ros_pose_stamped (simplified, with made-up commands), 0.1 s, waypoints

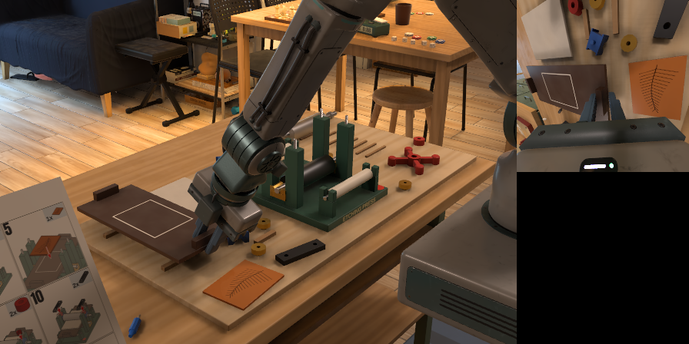R 461 321 68, 48 1 -88, -88 0 -48, 22. Base. Camera -224 935 615, 62 -66 -42, -74 -67 -2
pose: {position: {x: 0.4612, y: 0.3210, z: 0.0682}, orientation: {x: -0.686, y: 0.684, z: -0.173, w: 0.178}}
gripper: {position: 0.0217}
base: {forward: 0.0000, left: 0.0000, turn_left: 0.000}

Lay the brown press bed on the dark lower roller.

pose: {position: {x: 0.4657, y: 0.3156, z: 0.1587}, orientation: {x: -0.685, y: 0.682, z: -0.180, w: 0.184}}
gripper: {position: 0.0005}
base: {forward: -0.0001, left: 0.0000, turn_left: 0.001}
